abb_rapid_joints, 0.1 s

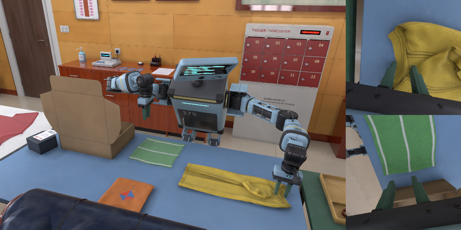R joints 147 50 -82 116 113 -105 -20, 437 -221 963, 0 0 -100, 100 0 0, 36. L joints 125 57 -90 61 95 -85 4, 616 503 775, 6 -9 -99, 0 -100 9, 30. Torso joints 257. Base. Camera 1581 301 1536, -87 -28 -41, -31 95 1
T_ROB_R: MoveAbsJ [146.6,49.8,-82.0,115.7,112.6,-104.8,-20.0], vmax, fine, tool0;
T_ROB_R: g_MoveTo 35.6;
T_ROB_L: MoveAbsJ [124.8,57.0,-90.1,61.3,94.6,-84.9,4.2], vmax, fine, tool0;
T_ROB_L: g_MoveTo 29.9;
Set_torso [257.2];
Set_base [0.0,0.0,0.0];

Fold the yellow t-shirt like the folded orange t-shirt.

T_ROB_R: MoveAbsJ [146.6,49.8,-82.0,115.6,112.6,-104.8,-20.0], vmax, fine, tool0;
T_ROB_L: MoveAbsJ [124.4,57.0,-90.1,61.4,94.6,-84.4,4.2], vmax, fine, tool0;
T_ROB_L: g_MoveTo 34.0;
Set_base [0.1,-0.1,0.0];
